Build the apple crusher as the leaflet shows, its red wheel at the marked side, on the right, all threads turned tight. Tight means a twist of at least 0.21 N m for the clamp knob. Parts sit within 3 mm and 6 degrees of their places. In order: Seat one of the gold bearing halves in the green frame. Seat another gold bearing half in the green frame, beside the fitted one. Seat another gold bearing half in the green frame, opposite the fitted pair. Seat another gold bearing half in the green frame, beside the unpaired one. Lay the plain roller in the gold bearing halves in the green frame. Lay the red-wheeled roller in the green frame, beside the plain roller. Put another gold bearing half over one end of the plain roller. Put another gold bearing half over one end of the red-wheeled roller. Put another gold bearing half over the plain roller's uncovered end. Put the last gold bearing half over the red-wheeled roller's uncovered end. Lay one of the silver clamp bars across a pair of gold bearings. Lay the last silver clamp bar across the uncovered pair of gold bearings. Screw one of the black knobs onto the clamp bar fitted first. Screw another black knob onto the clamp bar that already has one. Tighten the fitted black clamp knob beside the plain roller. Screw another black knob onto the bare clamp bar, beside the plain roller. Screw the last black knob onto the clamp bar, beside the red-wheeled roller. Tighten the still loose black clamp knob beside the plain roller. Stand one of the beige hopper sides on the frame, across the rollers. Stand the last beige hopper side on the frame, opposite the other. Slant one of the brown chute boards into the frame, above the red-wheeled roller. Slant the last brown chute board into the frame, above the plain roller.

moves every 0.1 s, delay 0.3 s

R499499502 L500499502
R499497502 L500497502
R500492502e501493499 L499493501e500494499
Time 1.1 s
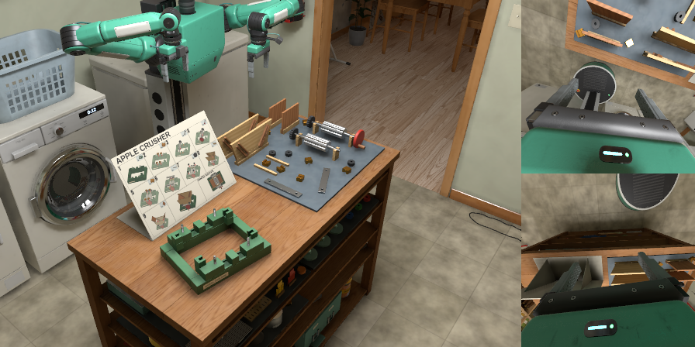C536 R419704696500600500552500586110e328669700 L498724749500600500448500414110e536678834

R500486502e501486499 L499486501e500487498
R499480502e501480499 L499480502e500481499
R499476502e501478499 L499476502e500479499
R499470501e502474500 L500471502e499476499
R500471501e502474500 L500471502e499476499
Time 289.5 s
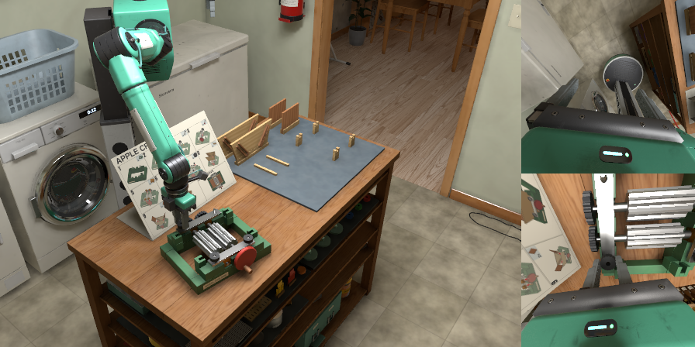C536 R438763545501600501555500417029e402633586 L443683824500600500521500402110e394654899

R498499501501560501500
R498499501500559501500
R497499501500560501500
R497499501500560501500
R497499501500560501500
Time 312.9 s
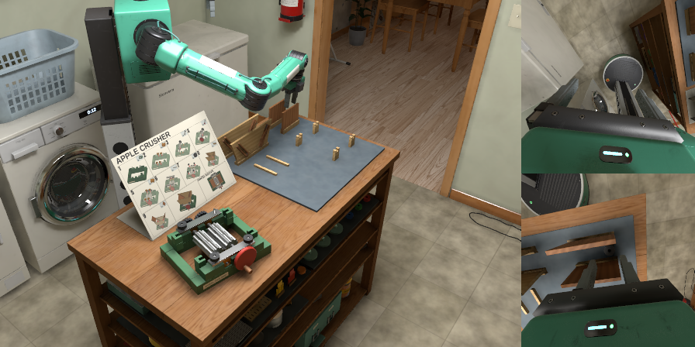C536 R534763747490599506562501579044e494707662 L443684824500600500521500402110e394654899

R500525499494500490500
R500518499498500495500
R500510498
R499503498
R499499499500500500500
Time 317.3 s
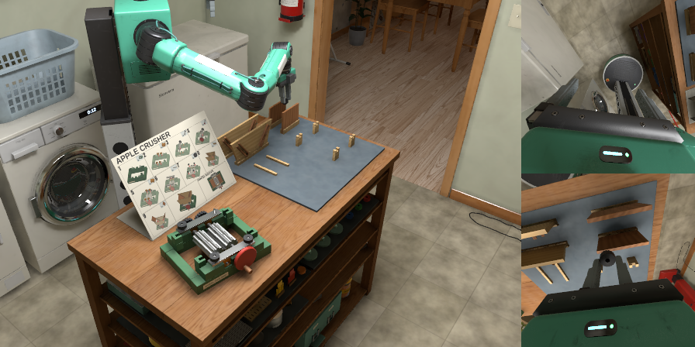C536 R526748721511599492563499577028e489698638 L443683824500600500521500402110e394654899

R477500438500502501500
R477500438500502500500
R477500438500502500500
R476500438500503501500
R477499439
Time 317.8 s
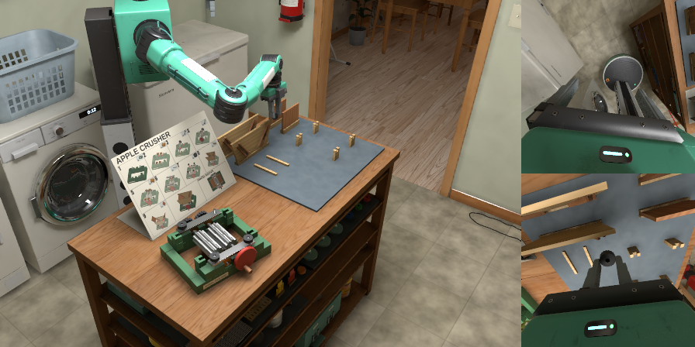C536 R514748689510599492566499575028e470692608 L443683824500600500521500402110e394654899

R477499440499502500500
R476499439499502500500
R476500439500503500500
R476500439
R476499440500502500500
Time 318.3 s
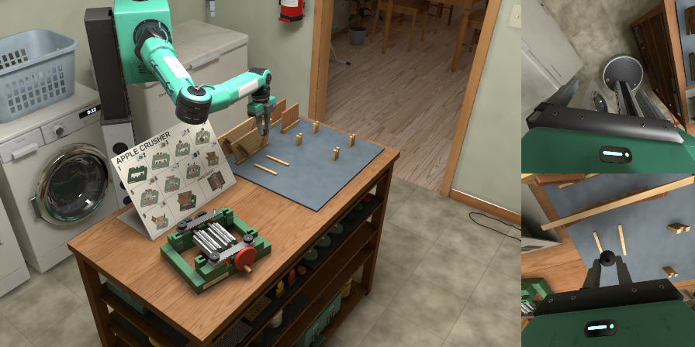C536 R502749657510599492569499572028e442678587 L443683824500600500521500402110e394654899

R476499441500502500500
R475499439500503500500
R475499440e453469498
R475499440499502500500
R476499440499502500500
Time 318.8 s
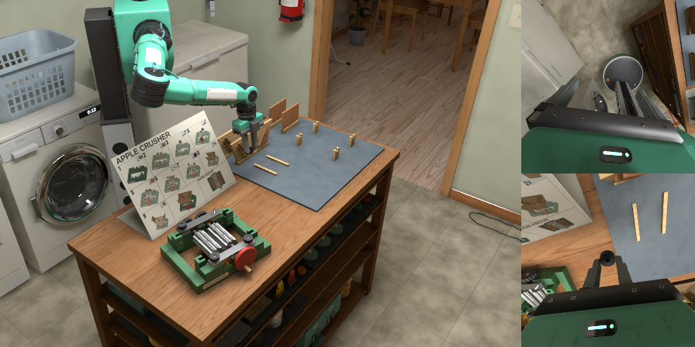C536 R489749625509599492572499569028e414658580 L443683824500600500521500402110e394654899

R475500439500503501500
R475499440500503500500e470482506
R475499441500502500500e474486506
R475499440500502500500e476491505
R476499445499502500500
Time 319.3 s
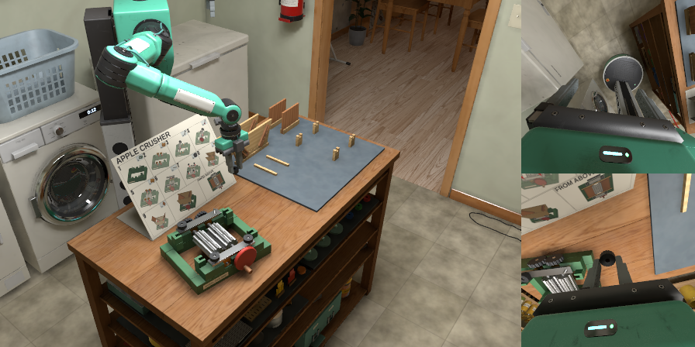C536 R476749593508599492575499566028e394645582 L443683824500600500522500402110e394654899

R478500451499502500500
R484506463
R489513475500501500500
R494517488
R497517496
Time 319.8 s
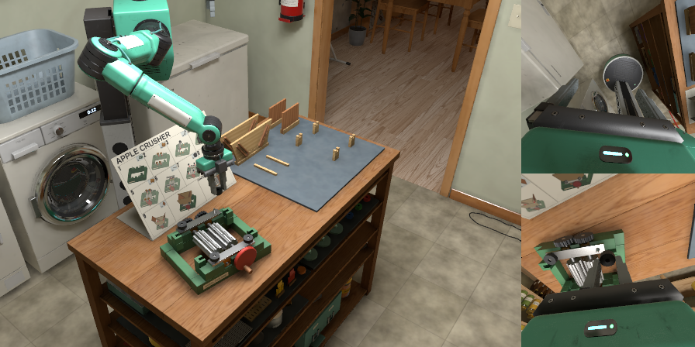C536 R465750566508599491577499564028e386642584 L443683824500600500521500402110e394654899

R498510500
hold
hold
hold
hold
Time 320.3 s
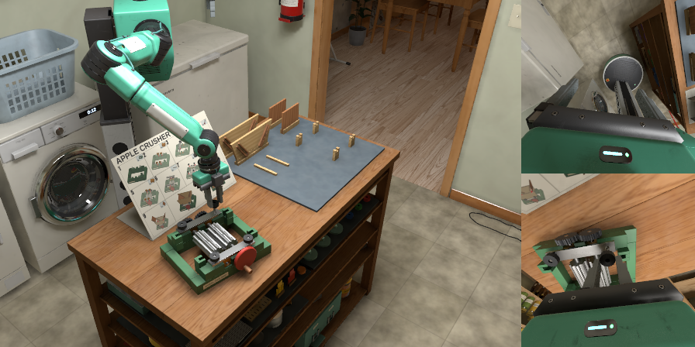C536 R464757563508599491577500564028e388644583 L443683824500600500521500402110e394654899

hold
hold
R499499502
hold
R499499502
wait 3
